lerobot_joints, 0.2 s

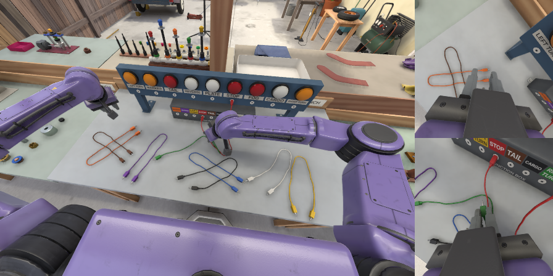R joints 91 27 80 110 -97 -70 71, 489 42 97, 38 33 -86, 64 -77 -1, 12. L joints 141 84 42 111 -83 -94 95, 516 484 192, 39 32 -87, 64 -77 0, 30. Torso joints 740. Base. Head 7 56. Camera 121 9 624, 55 7 -83, 12 -99 0
{"right_j1.pos": 91.0, "right_j2.pos": 26.6, "right_j3.pos": 79.7, "right_j4.pos": 109.9, "right_j5.pos": -96.6, "right_j6.pos": -70.1, "right_j7.pos": 71.3, "right_grip.pos": 13, "left_j1.pos": 141.2, "left_j2.pos": 83.7, "left_j3.pos": 42.3, "left_j4.pos": 110.7, "left_j5.pos": -83.4, "left_j6.pos": -94.1, "left_j7.pos": 95.3, "left_grip.pos": 32, "t1.pos": 739.8, "forward.pos": 0.0, "left.pos": 0.0, "turn_left.pos": 0.0, "pan.pos": 7.1, "tilt.pos": 56.1}

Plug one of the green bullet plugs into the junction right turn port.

{"right_j1.pos": 91.8, "right_j2.pos": 29.7, "right_j3.pos": 77.8, "right_j4.pos": 108.3, "right_j5.pos": -98.4, "right_j6.pos": -72.4, "right_j7.pos": 81.2, "right_grip.pos": 0, "left_j1.pos": 141.2, "left_j2.pos": 83.7, "left_j3.pos": 42.3, "left_j4.pos": 110.7, "left_j5.pos": -83.4, "left_j6.pos": -94.1, "left_j7.pos": 95.3, "left_grip.pos": 32, "t1.pos": 739.6, "forward.pos": 0.0, "left.pos": 0.0, "turn_left.pos": 0.0, "pan.pos": 7.1, "tilt.pos": 56.1}
